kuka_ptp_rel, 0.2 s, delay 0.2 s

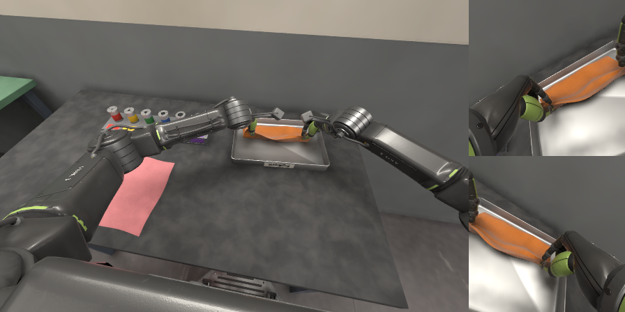R joints 64 42 -72 93 -137 55 -124, 605 -158 55, 11 17 -98, 99 6 12, 0, tips 16 38 124, 17 54 125, 7 45 64, -10 43 57, -22 41 52. L joints 64 22 -73 90 28 -72 74, 594 28 55, 12 -16 -98, -99 -7 -11, 0, tips 15 -38 124, 17 -53 125, 6 -45 64, -10 -43 57, -22 -41 52. Torso joints 427. Base. Head 10 52. Camera 99 12 539, 60 10 -79, 17 -99 0

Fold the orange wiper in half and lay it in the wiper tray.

R: PTP_REL {A1 -0.84, A2 0.61, A3 -0.17, A4 1.08, A5 -0.99, A6 -0.18, A7 0.90}
L: PTP_REL {A1 -0.77, A2 0.28, A3 -0.30, A4 0.93, A5 -0.84, A6 -0.19, A7 0.73}
